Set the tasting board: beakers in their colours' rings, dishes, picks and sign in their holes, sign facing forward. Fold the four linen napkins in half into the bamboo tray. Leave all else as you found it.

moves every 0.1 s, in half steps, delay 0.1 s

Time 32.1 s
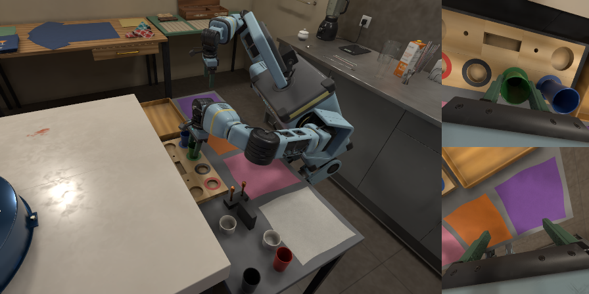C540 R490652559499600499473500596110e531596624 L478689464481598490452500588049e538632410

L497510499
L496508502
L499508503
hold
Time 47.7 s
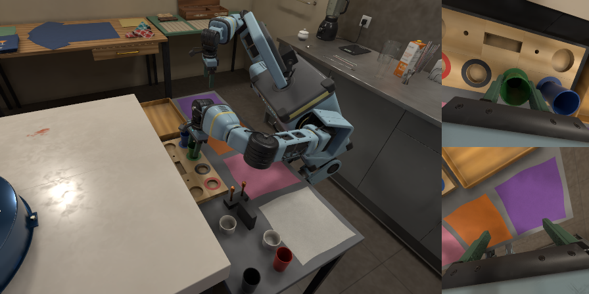C540 R490652559499600499473500596110e531596624 L478689463481598491451499587049e538635409

hold
L499500498500500500516
hold
hold
hold
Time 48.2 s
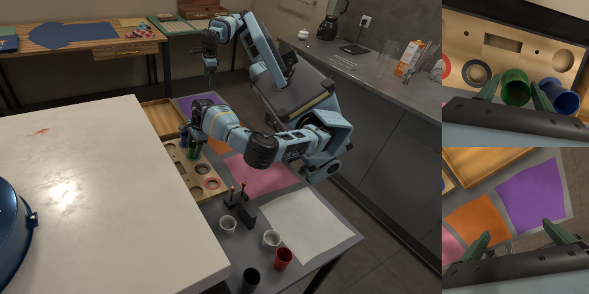C540 R490652559499600499473500596110e531596624 L478689463481598491451499587065e538635409

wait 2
L500494500
L502484499497502499500
L500468500
L500454500
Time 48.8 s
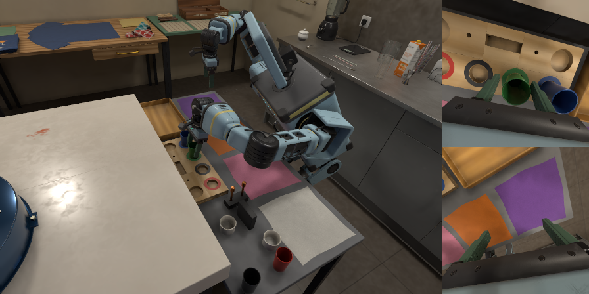C540 R490652559499600499473500596110e531596624 L478687463482598490451500587065e538635409

L502438499
L505432491
L514440467e523468483
L521456440499498498500
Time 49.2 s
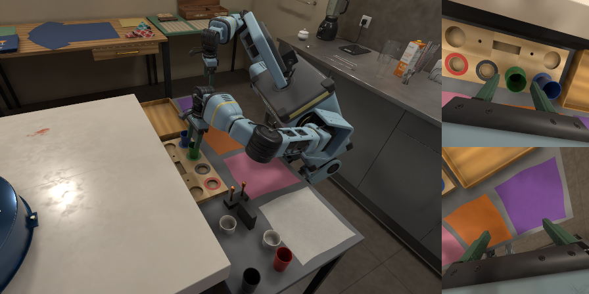C540 R490652559499600499473500596110e531596624 L479673461481598490452500588065e539629410

L528476423500496500500
L530492416500496500500
L531496413499496498500
L531498415499496498500e554506449
